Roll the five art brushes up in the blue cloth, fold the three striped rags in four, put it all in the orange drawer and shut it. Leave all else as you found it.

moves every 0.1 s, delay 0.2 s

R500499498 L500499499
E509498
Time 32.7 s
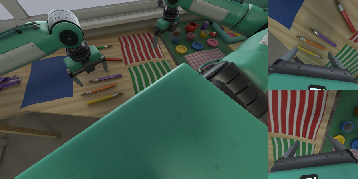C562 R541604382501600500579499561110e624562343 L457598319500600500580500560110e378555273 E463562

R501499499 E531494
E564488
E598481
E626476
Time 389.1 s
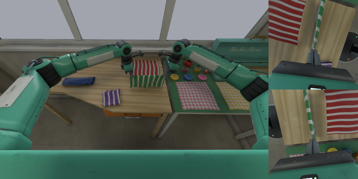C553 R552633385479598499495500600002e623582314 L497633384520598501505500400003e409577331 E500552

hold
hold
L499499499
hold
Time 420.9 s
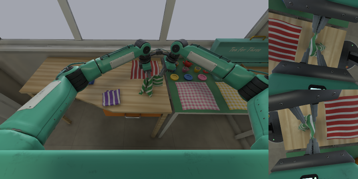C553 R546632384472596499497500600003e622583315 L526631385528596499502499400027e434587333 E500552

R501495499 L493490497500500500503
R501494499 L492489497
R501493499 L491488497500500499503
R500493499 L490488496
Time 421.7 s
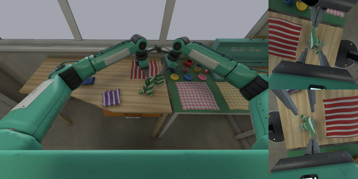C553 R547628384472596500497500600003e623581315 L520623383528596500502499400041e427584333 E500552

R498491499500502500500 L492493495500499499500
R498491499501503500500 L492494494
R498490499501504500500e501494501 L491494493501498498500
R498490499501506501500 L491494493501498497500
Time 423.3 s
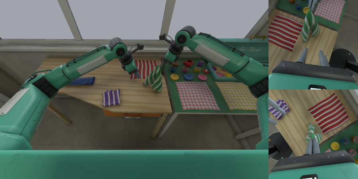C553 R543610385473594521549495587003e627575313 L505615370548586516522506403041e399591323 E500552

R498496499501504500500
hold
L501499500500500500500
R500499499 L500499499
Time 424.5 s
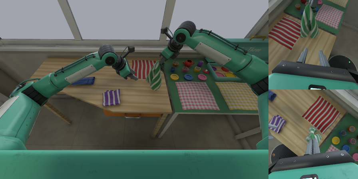C552 R541604385478592532572493569003e626573315 L501613365557579525532507406041e389596315 E500552

R494485500503518502500 L491495488503494492500
R495485499502518501500 L492495488503494492500
R495486499502518501500 L492496489503494492500
R495486499502517502500 L492497489503494492500
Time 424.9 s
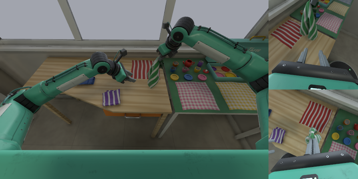C552 R539598385485591539587493548003e624571317 L498612360562571534541507409041e382600307 E500552

R495486499503517502500 L492497489503494492500
R496487499503517501500 L493497489503494493500
R496488499502516501500 L494497490503494493500
R496488500502515501500e490492508 L493497491503494493500
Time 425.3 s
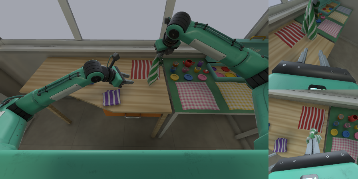C552 R537592385495589546597495522003e620569320 L494611356567561543551506414041e376605299 E500552

R496488500502515502500 L494497491502495493500e490506484
R496488499502515502500 L494497491502495494500
R497489499502513501500 L495498491502496494500
R497490499502512501500 L496498492502496495500
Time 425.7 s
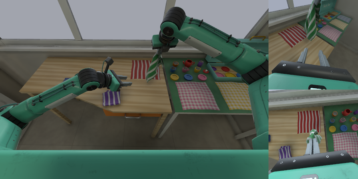C552 R535587386503588548600497500003e615566324 L492610353568553550558503418041e372608292 E500552

R497491499501511501500 L496497492502496495500
R497492499501511501500 L496497493502496495500
R498493499502509501500 L496498494502497496500
R499493499502508501500 L497498495502497497500
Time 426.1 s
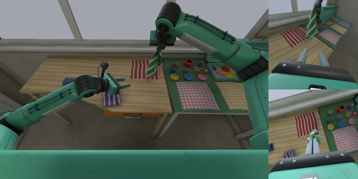C552 R534585386508587548599498486003e611565326 L490610350569547555562501421041e370611286 E500552

R499494499501506500500e493494504 L498498496501498497500
R499495499500505500500e496488503 L499499496501498498500
R499497499500504500500e500487501 L499499497501499499500
R500498499e501492500 L500499497501499499500
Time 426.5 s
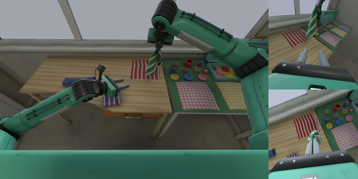C552 R533582386513587548597499476003e609562328 L489609349569543558564500424041e370613283 E500552

R501498499e500495500
hold
hold
L500500499
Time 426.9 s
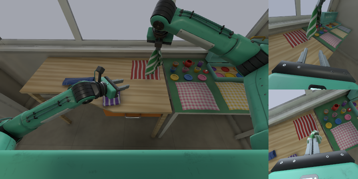C552 R533583386514586548597499475003e609560328 L489610348569542559565500424041e370614281 E500552

R500499499501501501500
hold
R501499498500500500500
hold
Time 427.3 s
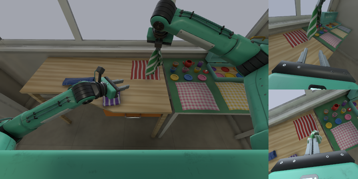C552 R534583386513586549597499474003e609560327 L489610348569542559565500424041e370614281 E500552

R500499499
hold
hold
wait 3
R502499499 L501499499
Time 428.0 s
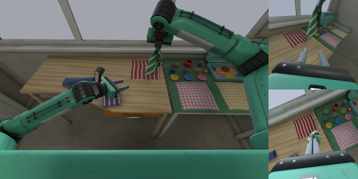C552 R533583386513586548597499474003e609560328 L489610348569542559565500424041e370614281 E500552

hold
R501499498
hold
hold
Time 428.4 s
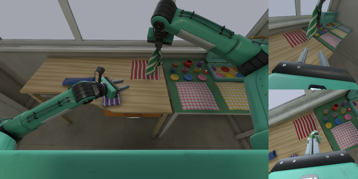C552 R534583386513586548597499474003e609560327 L489610348569542559565500424041e370614281 E500552

hold
hold
hold
hold
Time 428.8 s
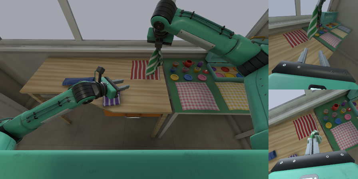C552 R534583386513586548597499474003e609560327 L489610348569542559565500424041e370614281 E500552

hold
hold
hold
hold
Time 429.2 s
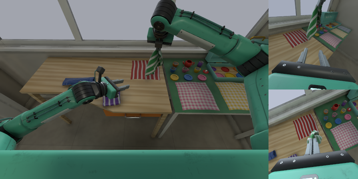C552 R534583386513586548597499474003e609560327 L489610348569542559565500424041e370614281 E500552

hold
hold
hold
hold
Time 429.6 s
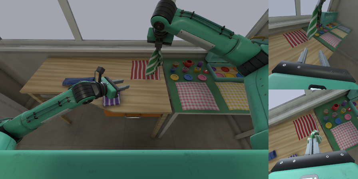C552 R534583386513586548597499474003e609560327 L489610348569542559565500424041e370614281 E500552

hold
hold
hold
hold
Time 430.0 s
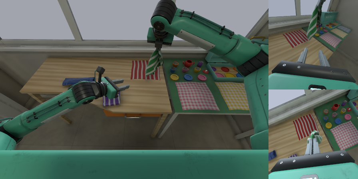C552 R534583386513586548597499474003e609560327 L489610348569542559565500424041e370614281 E500552

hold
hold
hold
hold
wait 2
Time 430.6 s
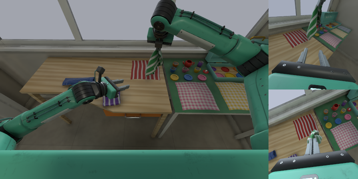C552 R534583386513586548597499474003e609560327 L489610348569542559565500424041e370614281 E500552

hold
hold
L504499500500499499500
L507498500501499499500
L510498500502498498500
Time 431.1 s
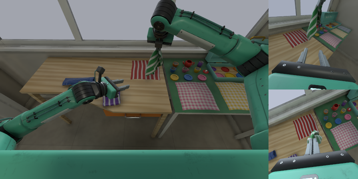C552 R534583386513586548597499474003e609560327 L489610348569542559565500424041e370615281 E500552

L512497501502497498497
L513497502502497498500
L514497502503497498500
L516497502503496497500
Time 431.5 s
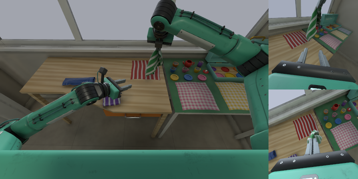C552 R534583386513586548597499474003e609560327 L494609349568539563568500427038e376620283 E500552

L517496503503496497500
L518495504503496497500
L518496504503496497500e525517507
L519497504503496497500
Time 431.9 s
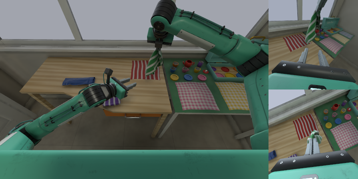C552 R534583386513586548597499474003e609560327 L501608351566533568572501430038e386628284 E500552

L519496504504496497500
L519496504504496497500
L519496504503495497497
L519496506503496497500
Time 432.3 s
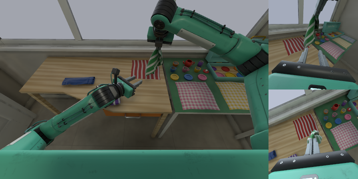C552 R534582386513586548597499474003e609559327 L509606353563527573576501434038e397634285 E500552

L518496506503496497500
L517497506503496498500
R500499499 L516497505503497498500
L515497505503497498500
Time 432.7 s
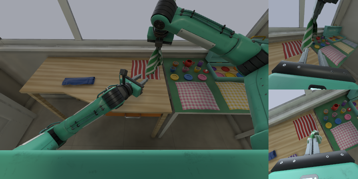C552 R534582386513586548597499474003e609559327 L516605356559522578579500439035e409640285 E500552

L514497506502497498500
L513497506502498498500
L513497507502498498497
L513498509502498498497
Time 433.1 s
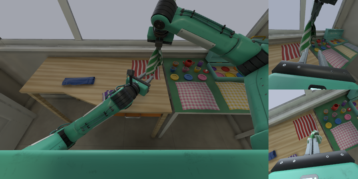C552 R534582386513586548597499474003e609559327 L522604359557517580582500442035e417642285 E500552

L513498511502498499500e515499506
L513498512502498499500e514498508
L513498512502498499500e515498506
L513498512502499499500e516499505
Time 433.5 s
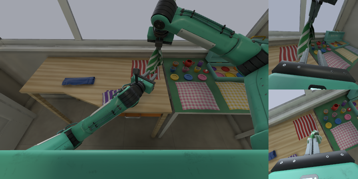C552 R534582386513586548597499474003e609559327 L528604364555514582583500445032e424643287 E500552

L513497513502499499500e516499505
L511498512502498499500e514499505
L510498511502498499497e513498505
L508498509e510498504
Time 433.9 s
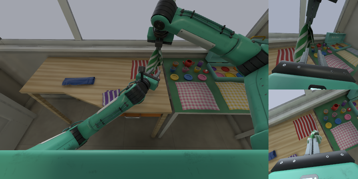C552 R534582386513586548597499474003e609559327 L533603369554511584584500446032e431642289 E500552

L506498508501500499500e509499504
L504498505e506499503
L502499503e504499502
Le502499502
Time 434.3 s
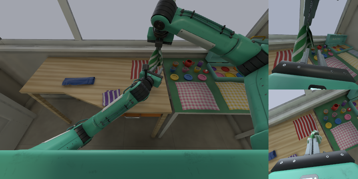C552 R534582386513586548597499474003e609559327 L536603373553509584585500447029e435642290 E500552

L500499500500499500500
hold
hold
hold
